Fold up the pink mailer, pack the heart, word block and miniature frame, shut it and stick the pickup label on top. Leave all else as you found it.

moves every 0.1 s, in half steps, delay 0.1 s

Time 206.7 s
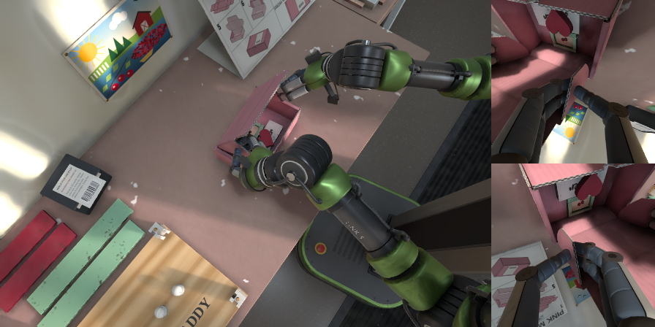C572 R521672352425566504462462416000t500490643i512504645m488504646e644637336 L496672312463566566441538429000t500508643i512495645m488493646e588637226

R524542484525498542500 L527544488526502540500
R522544484525498542500 L525546489526502540500
R522546485525498542500 L524548491526502540500
R519544487522498540500 L523546493524502539500t500481491i500518491
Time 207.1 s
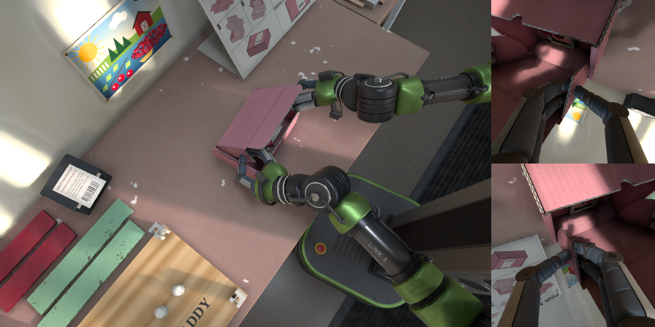C572 R524678350412546512470467410000t500490643i512504645m488504646e655634339 L499678310450546573433534434000t500508643i512495645m488493647e597634215

R513532490516498529500 L521534498518502528500
hold
R504506495t500518492i500482490m500481489 L510510502
hold
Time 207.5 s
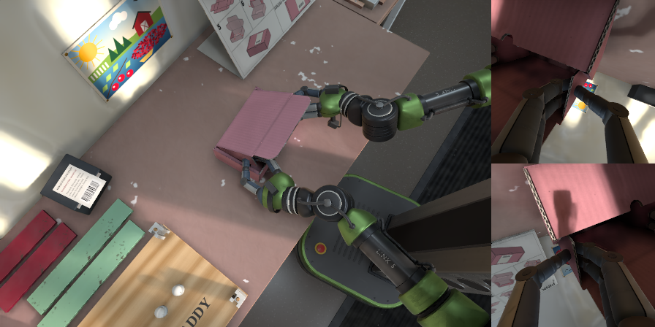C572 R525683349406531515476471408000t500490643i512504645m488504646e657634342 L500682309445531577428530437000t500509644i512495645m488494646e598632211

hold
hold
R507500505512488492500t500509496i500491495m500490495
R508500512524476484500t500501500i500499500m500499500
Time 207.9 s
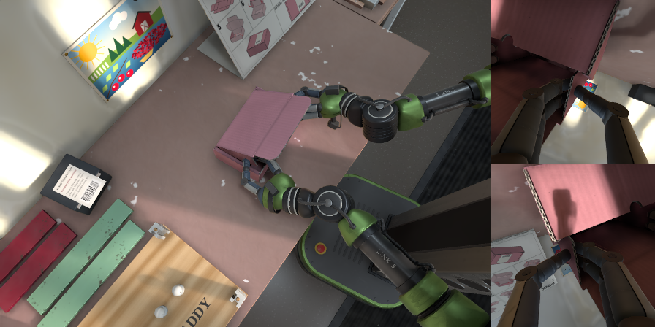C572 R525683349406531515476471407000t500489643i512504645m488504646e657634342 L501682309445531578428530437000t500509644i512495645m488494646e598632211

R509498515530474482500t500499500i500501500m500502500 Li500518490
R508498512526478485500t500497500i500503500m500503500
R508500508520486489500t500497499i500503499m500504499
R507500503514490493500t500491500i500511500m500512499
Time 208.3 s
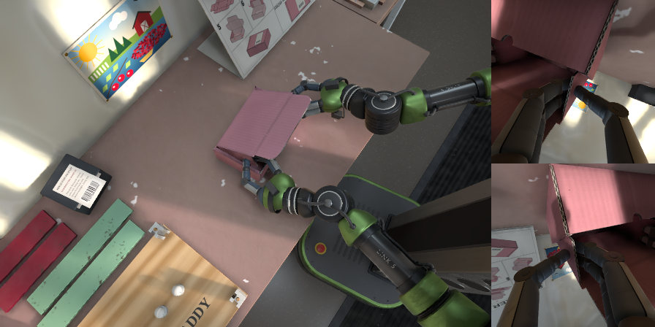C572 R526682350408538507487487402003t500487644i512506645m488506647e660633341 L501682309445531578428530437000t500509644i512495645m488493647e598632211

R520494494t500481501i500521500m500521500
R539488480503498499500t500481502i500525501m500523501
R573490462491506505500t500488501i500517501 Lt500482491i500519489m500520489
R606496448483516510500t500496501m500509500
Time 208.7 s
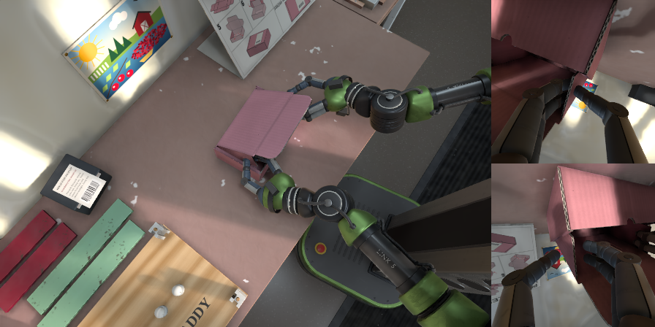C572 R530681349408540507489492401040t500469645i512527646m488526647e662632341 L501682309445531578428529437000t500508644i512495645m488493647e598632211

R622502442474522515500
R626506442470524518500
R607494446463528519500 L504498502497500497500
R570462450453534517500 L498486504488502488500
